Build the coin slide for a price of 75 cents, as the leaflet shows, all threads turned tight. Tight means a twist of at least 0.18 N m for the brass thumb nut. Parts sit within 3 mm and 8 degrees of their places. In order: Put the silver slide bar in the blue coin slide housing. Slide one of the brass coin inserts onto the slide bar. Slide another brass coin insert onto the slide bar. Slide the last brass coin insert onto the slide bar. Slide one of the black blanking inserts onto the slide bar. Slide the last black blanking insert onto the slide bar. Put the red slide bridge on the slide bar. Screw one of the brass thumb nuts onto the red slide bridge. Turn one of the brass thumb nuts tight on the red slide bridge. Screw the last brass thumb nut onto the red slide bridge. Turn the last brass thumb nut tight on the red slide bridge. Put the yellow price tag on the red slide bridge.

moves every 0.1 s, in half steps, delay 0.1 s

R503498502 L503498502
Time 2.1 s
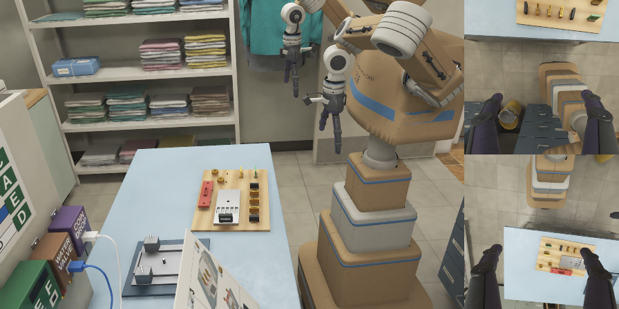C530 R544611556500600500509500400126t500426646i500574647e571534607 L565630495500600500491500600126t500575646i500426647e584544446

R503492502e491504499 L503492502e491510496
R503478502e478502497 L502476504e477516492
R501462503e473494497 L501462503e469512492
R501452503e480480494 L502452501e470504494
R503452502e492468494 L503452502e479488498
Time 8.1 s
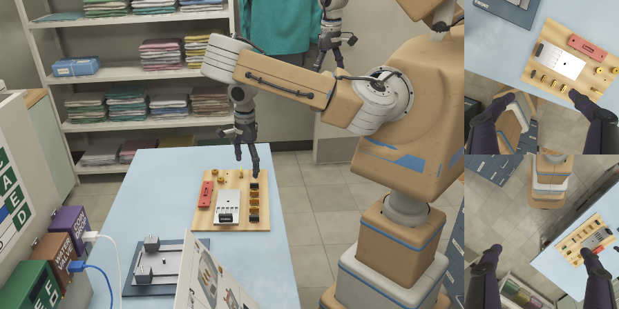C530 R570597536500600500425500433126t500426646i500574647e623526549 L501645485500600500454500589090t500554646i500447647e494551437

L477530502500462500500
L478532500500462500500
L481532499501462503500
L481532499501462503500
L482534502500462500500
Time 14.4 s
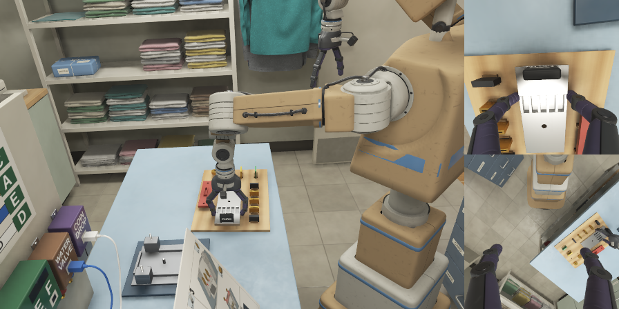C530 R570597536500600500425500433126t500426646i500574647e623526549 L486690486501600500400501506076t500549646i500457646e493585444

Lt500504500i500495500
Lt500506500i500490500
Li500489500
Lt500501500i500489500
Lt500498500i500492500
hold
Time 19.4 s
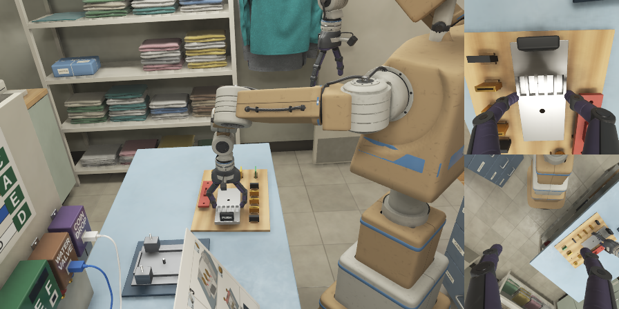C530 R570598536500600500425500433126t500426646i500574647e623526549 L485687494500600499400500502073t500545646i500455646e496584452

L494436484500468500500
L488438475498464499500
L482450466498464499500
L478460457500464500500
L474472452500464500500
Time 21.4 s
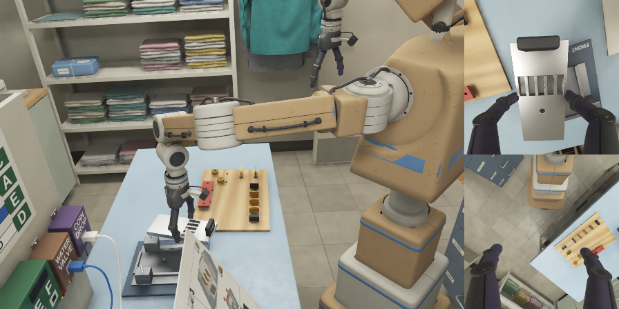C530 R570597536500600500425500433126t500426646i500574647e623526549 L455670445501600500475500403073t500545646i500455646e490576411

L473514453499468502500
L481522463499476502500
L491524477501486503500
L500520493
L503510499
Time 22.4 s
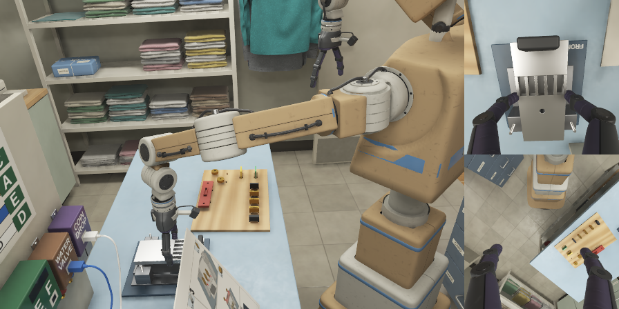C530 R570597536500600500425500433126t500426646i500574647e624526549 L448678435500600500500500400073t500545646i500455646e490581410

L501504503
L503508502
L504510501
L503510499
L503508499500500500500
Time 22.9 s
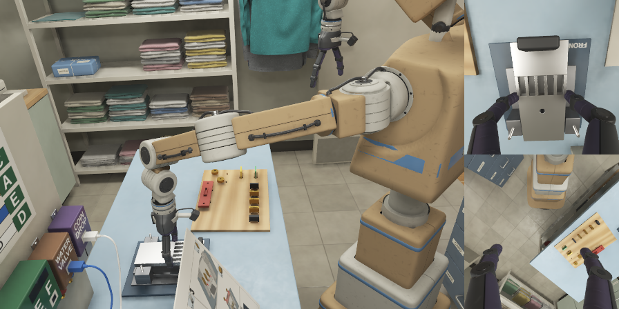C530 R570597536500600500425500433126t500426646i500574647e623526549 L448681435500600500500500400073t500545646i500455646e490583412

L504508501
L504508501
L506504499
L506502499
L503500499
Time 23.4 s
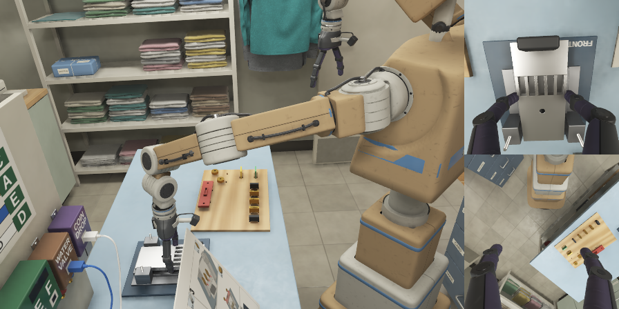C530 R570597536500600500425500433126t500426646i500574647e624526549 L448685435500600500500500400073t500545646i500455646e490585414

L503500499
L504498501
L506498499
hold
hold
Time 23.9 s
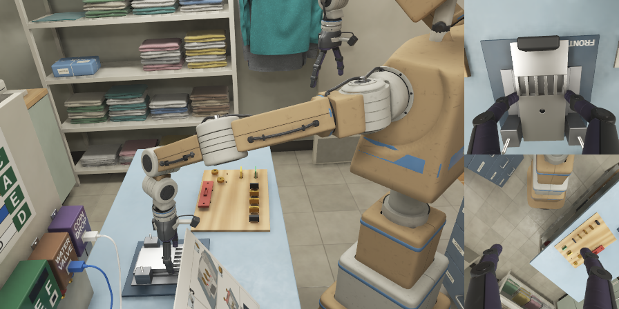C530 R570597536500600500425500433126t500426646i500574647e623526549 L448686435500600500500500400073t500545646i500456646e490586414

L504500501t500485499i500524497
Lt500501500i500500501
Lt500502500i500498500
Lt500503500i500495500
Lt500506500i500491500
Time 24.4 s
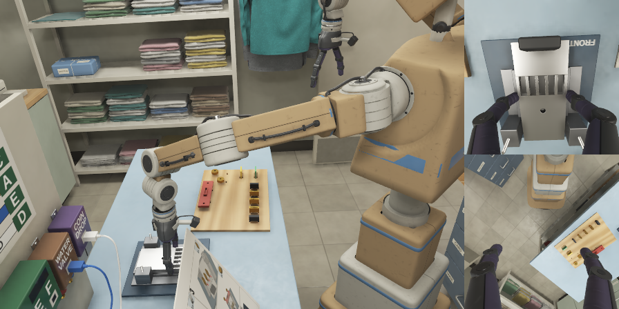C530 R570597536500600500425500433126t500426646i500574647e623526549 L448686435500600501500501400077t500548646i500455646e490586414

Lt500506500i500490500
Lt500504500i500489500
L506498499i500496500
Li500501500
hold
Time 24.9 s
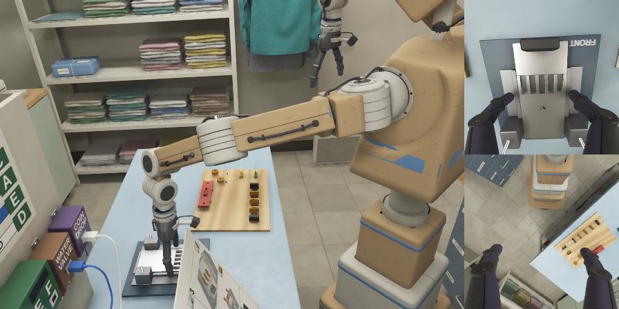C530 R570598536500600500425500433126t500426646i500574647e623526549 L448686435500600500500500400092t500554646i500445646e490587415

L504486501
L506470502500504500500
L513462509500512500500
L529466522500524500500e496472492
L541476532500532500500
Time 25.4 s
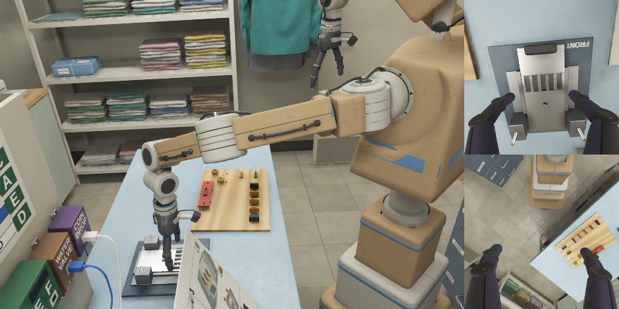C530 R570597536500600500425500433126t500426646i500574647e623526549 L449681437500600500493500400090t500554646i500447646e490583412

L546484536500534500500
L547490538500536500500
L549492542499538497500
L549494542499536497500
L549496542500536500500
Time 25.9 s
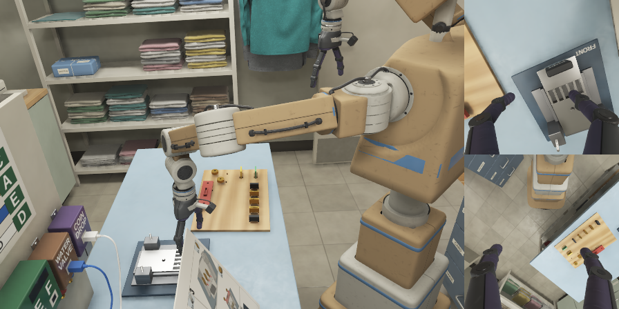C530 R570597536500600500425500433126t500426646i500574647e623526549 L460679446500600500464500407090t500554646i500447646e490579411

L548496539500536500500
L547496538501536498500
L548496539501538498500
L548498539500536500500
L549496542500536500500
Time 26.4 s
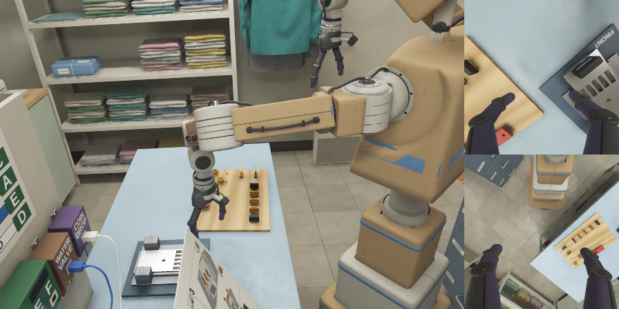C530 R570597536500600500425500433126t500426646i500574647e623526549 L474678458500600500432500427090t500554646i500447646e489579415

L547496541500536500500
L548496539501536498500e499494538
L548498539501536498500
L545496540500536500500
L547496541500536500500
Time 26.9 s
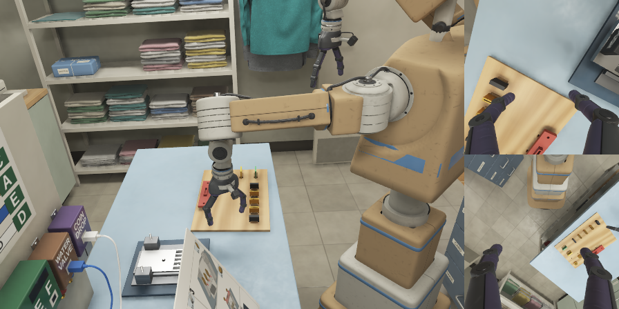C530 R570597536500600500425500433126t500426646i500574647e623526549 L485678468500600500413500451090t500554646i500447646e489578424

L548496539500536500500
L547496538500536500500
L547496541500538500500
L547498541500536500500
L547498538500532500500
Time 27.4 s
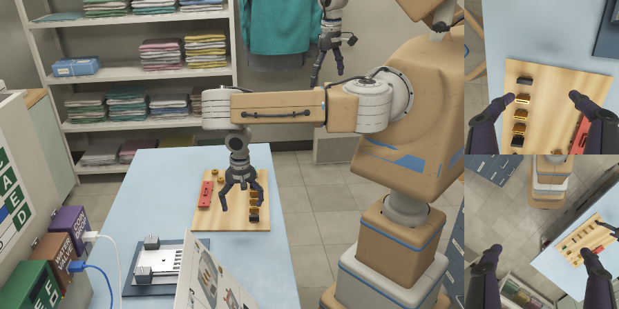C530 R570597536500600500425500433126t500426646i500574647e623526549 L498678481500600499401500488090t500554646i500447646e490578436

L546500536501528498500
L538506530501520498500
L522514517
L510512507502502501500
L504506501
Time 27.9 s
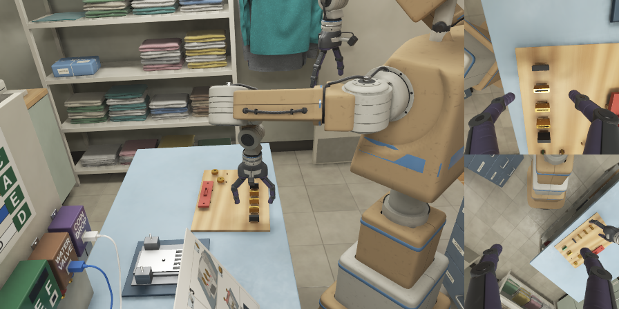C530 R570597536500600500425500433126t500426646i500574647e623526549 L507681488501600500400501506090t500554646i500447646e493581446

hold
hold
hold
hold
L502504501t500488500i500513500
L502512501
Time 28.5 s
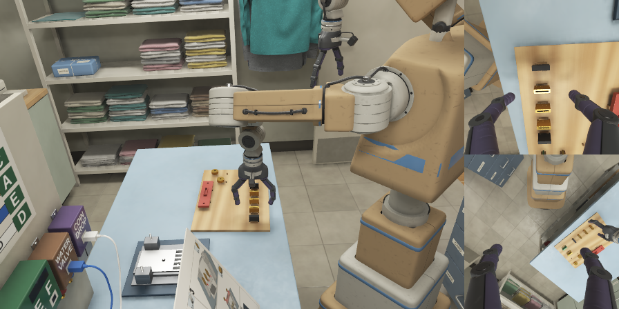C530 R570597536500600500425500433126t500426646i500574647e623526549 L507682488500600500400500506090t500554646i500447646e493581446

L503514499i500512500
L501514498t500495500i500512500e503504509
L503514499t500497500i500512500e505508511
L503512499t500496500i500511500e504510508
L503506499t500489500i500505500
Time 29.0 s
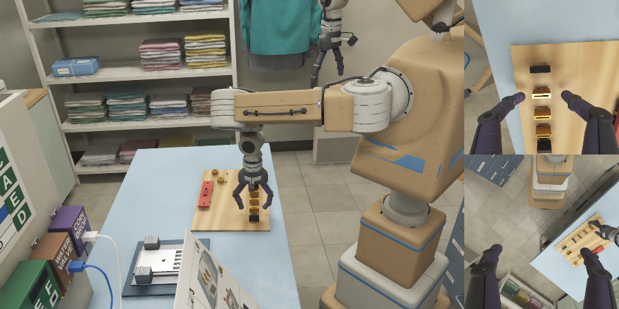C530 R570597536500600500425500433126t500426646i500574647e623526548 L507686488500600500400500506057t500540646i500467646e494583447

L503500499t500497500i500503500
Lt500488498i500517496
Lt500498499i500503499
Lt500487497i500516496
Lt500500501i500493502
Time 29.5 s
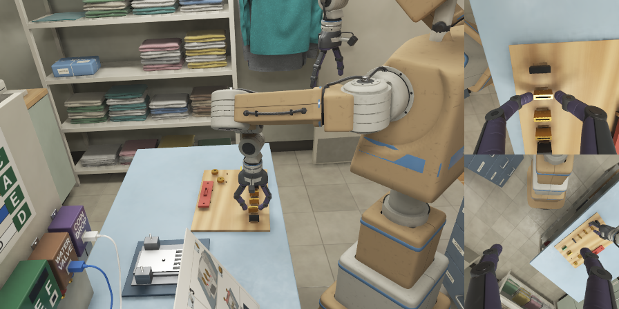C530 R570597536500600500425500433126t500426646i500574647e623526549 L507687488500600500400500506035t500530645i500478645e494584447

Lt500497501i500501502
Lt500501501i500500501
Lt500494499i500511498
Lt500488497i500518494
Lt500487496i500518493
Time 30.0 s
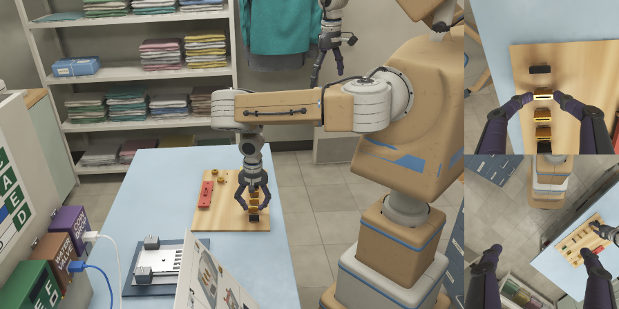C530 R570597536500600500425500433126t500426646i500574647e623526549 L507687488500600500400500506029t500526646i500481646e494584447

Lt500487496i500517494
L503494499t500487496i500517494
L501478498
L498458496500498500500
L481444482i500518493
L461440464
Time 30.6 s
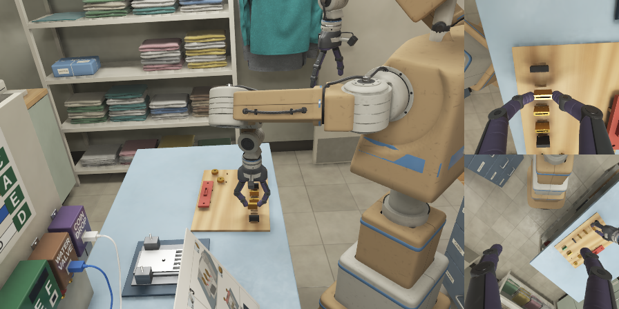C530 R570597536500600500425500433126t500426646i500574647e623526549 L506682488500600501400500506027t500524645i500481646e494582446

L443456448498498499500
L433474438
L426488434499498502500
L425494433499496502500
L426496434
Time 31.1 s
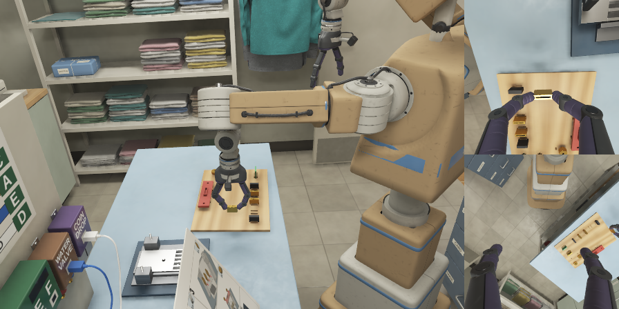C530 R570597536500600500425500433126t500426646i500574647e623526549 L488674472500600500400500504027t500524645i500481646e489575429

L426496434e497494457
L428498435499498502500e501494467
L428496435e500498471
L428498435500498500500e502502479
L426500434501496503500e499508483
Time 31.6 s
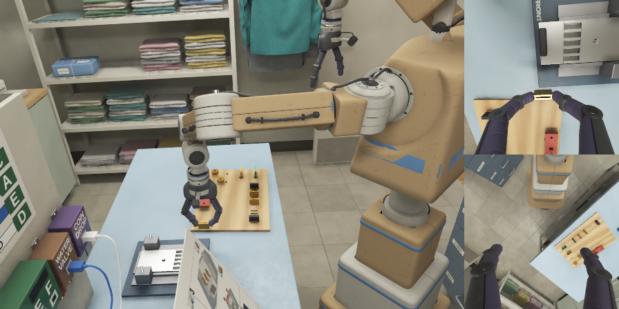C530 R570597536500600500425500433126t500426646i500574647e623526549 L467674455501600500400501502027t500524645i500481646e489574416

L435508442e500518493
L450518452e498526506
L472522474
L492522490499500502500
L504512498
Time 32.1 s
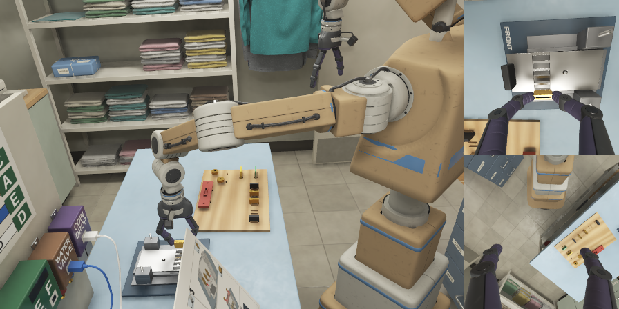C530 R570597536500600500425500433126t500426646i500574647e623526549 L453679443500600500400500501027t500524645i500481646e489578414

hold
hold
L503496499
hold
hold
L504496501
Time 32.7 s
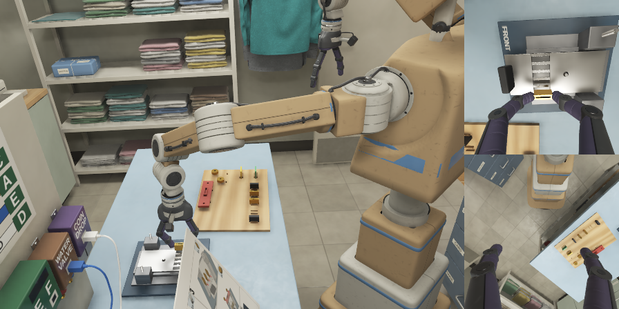C530 R570597536500600500425500433126t500426646i500574647e623526549 L453681442500600500400500500027t500524645i500481646e489579415

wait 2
L506500499
L507504500
L506506499
L503508499
L503506499
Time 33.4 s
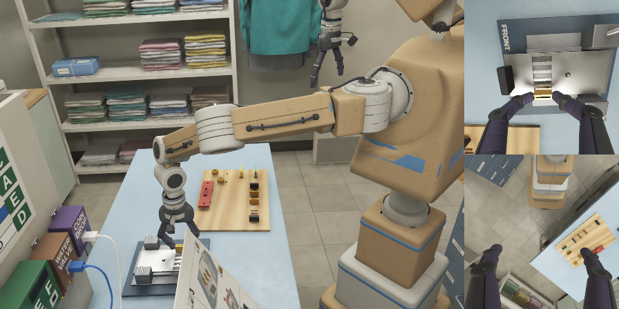C530 R570597536500600500425500433126t500426646i500574647e623526549 L453682442500600500400500500027t500524645i500481646e489580415

L504506501
L504506501
L503504499
hold
hold
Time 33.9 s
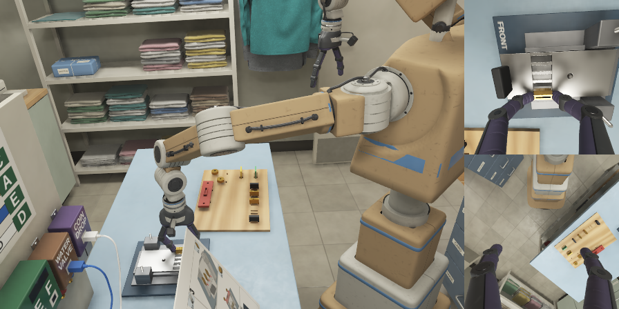C530 R570597536500600500425500433126t500426646i500574647e623526549 L453685443500600500400500500027t500524645i500481646e490582416

Lt500491497i500514495
Lt500497499i500505499
Lt500501500i500499500
Lt500503500i500497500
Lt500504500i500495500
hold
Lt500501500i500495500
Lt500499500i500495500
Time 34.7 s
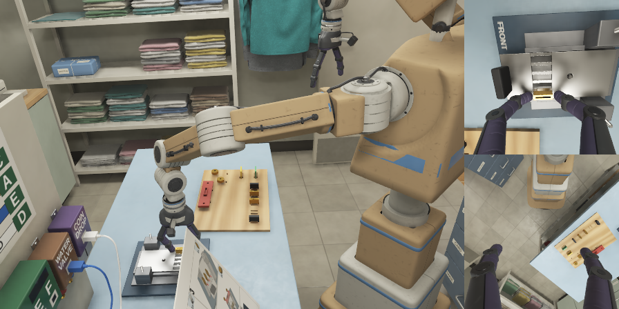C530 R570597536500600500425500433126t500426646i500574647e623526549 L453685443500600500400500500035t500529645i500477646e490582416

L504494501i500495500
L508478503i500498500
L513460509i500499500
L534460532
L556472557500502500500t500501500
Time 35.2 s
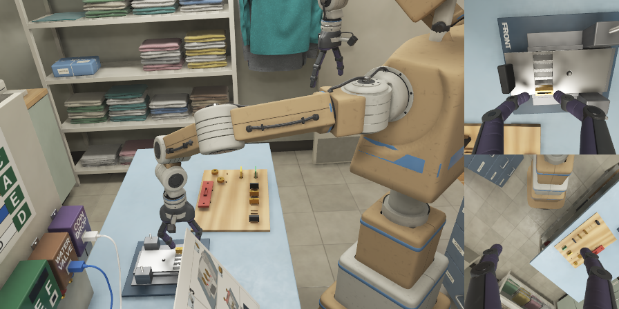C530 R570597536500600500425500433126t500426646i500574647e623526549 L454682443500600500400500500039t500528645i500472646e489579414

L569484570
L574492573499502497500i500499501
L574496576
L574496576500502500500e498502557
L576496577500504500500t500500501e502500562
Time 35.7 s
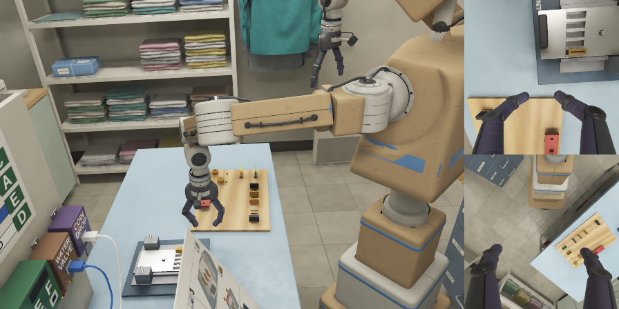C530 R570598536500600500425500433126t500426646i500574647e623526549 L470677460500600500400500502041t500529645i500472646e489578420

L576496577e505504568
L576498577501502498500e509506569
L573496575
L576496577500502500500
L575498574500504500500
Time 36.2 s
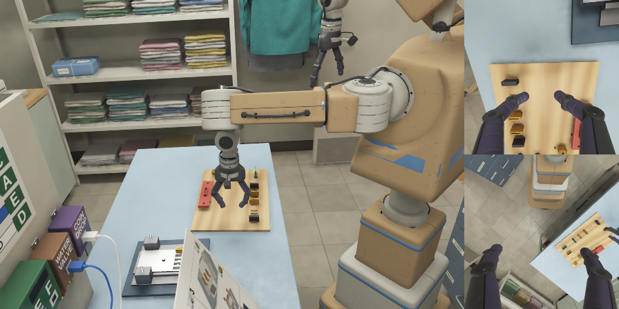C530 R570597536500600500425500433126t500426646i500574647e623526549 L491677483500600500400500504041t500529646i500471647e491579438

L568500567
L560504562
L536514536
L517518514
L506512502
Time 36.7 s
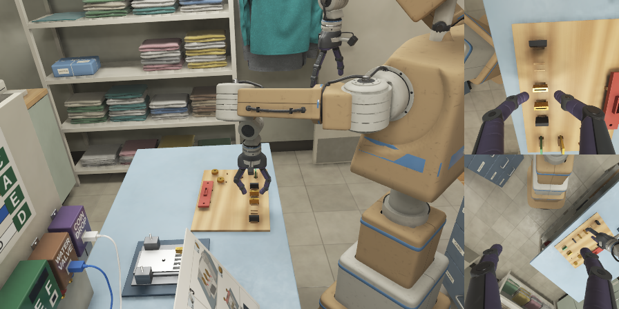C530 R570597536500600500425500433126t500426646i500574647e623526549 L507679499500600499400500506041t500529646i500471647e498582455

hold
hold
hold
hold
L503504499
L503512499
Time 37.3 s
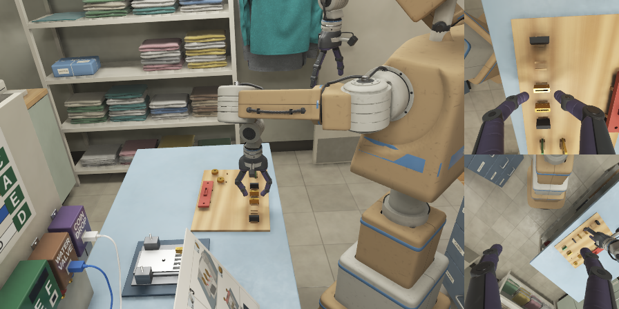C530 R570597536500600500425500433126t500426646i500574647e623526549 L508681500500600500400500506041t500529646i500471647e498584455

L501516498
L501516498
L501516498502502501500
L503514499
L504506498
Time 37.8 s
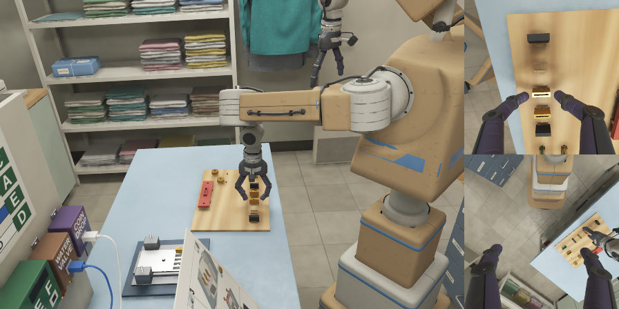C530 R570597536500600500425500433126t500426646i500574647e623526549 L507686500500600500400500506041t500529646i500471647e499587456

L504500498
hold
hold
Lt500494500i500506500
hold
Lt500494500i500506500
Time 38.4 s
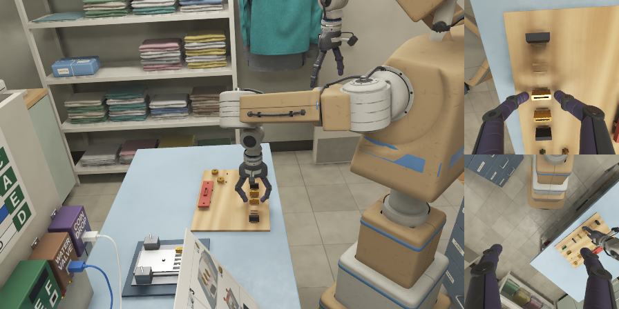C530 R570597536500600500425500433126t500426646i500574647e623526549 L507688500500600500400500507040t500528646i500472647e499587455

Lt500494500i500506500
Lt500497500i500506500
Lt500495498i500508497
Lt500490496i500515494
Lt500486494i500521491
L503494499i500519493
